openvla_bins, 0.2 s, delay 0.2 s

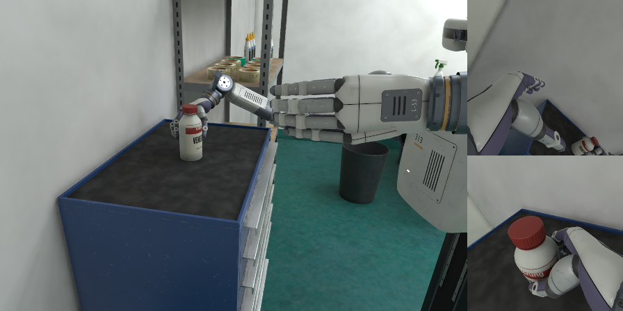R -136 -69 1066, 5 91 -41, -99 0 -12, 65, tips 16 7 125, 21 87 125, 5 88 125, -12 82 122, -28 84 109. L 109 -86 452, -47 -19 86, 88 -17 44, 96, tips 15 12 123, 21 -106 124, 4 -106 125, -13 -107 122, -28 -104 102. Base. Camera 444, 2 -92 -40

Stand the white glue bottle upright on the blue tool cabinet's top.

128 128 128 128 128 128 254 127 124 127 128 130 128 128 130 128 128 131 128 128 131 127 128 128 128 128 128 128 255 128 128 128 128 128 128 128 128 128 128 128 128 128 128 128 128 128 128
